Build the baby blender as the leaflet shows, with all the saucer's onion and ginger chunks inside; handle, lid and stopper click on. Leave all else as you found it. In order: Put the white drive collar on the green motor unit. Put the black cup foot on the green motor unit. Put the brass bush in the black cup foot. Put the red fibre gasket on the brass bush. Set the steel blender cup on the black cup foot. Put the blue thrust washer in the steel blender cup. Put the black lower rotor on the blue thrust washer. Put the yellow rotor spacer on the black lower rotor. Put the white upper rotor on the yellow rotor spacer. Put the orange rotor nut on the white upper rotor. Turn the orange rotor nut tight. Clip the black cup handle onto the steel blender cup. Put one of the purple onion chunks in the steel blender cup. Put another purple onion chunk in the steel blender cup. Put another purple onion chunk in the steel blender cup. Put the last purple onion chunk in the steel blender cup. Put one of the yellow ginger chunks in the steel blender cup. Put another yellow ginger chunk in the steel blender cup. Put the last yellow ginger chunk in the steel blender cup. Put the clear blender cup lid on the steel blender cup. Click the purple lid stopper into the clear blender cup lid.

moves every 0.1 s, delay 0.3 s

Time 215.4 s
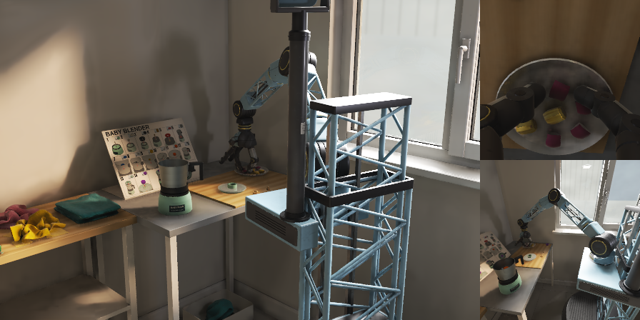C516 R503685878500600500428500570031t500471676i530625657m500526678r470625656e553557791

Rt500505500m500495500
Rt500508500m500491500
Rt500511500m500489500
Rt500501499m500498499r500498501
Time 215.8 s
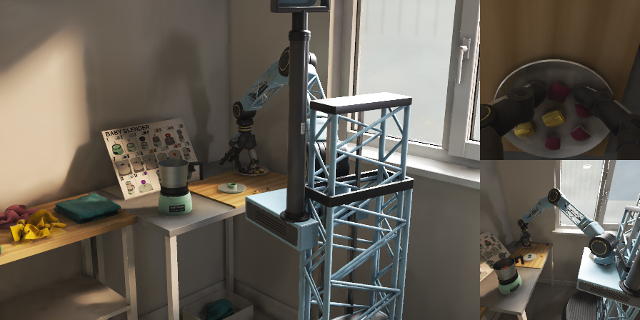C516 R503685878500600500428500570026t500474676i530625657m500523678r470625656e553557791

Rt500501499i500498501m500499499r500497503
Rt500500499i500498502r500496503
Ri500498502r500496503
Ri500497503
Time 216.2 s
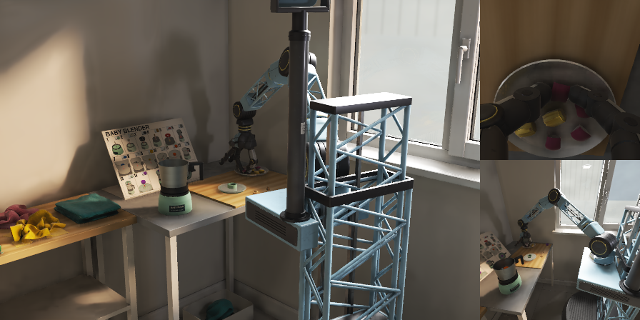C516 R503685878500600500428500570018t500478675i530623658m500519678r470623658e553557791

Ri500498501r500499501
hold
R500499500
R500494500
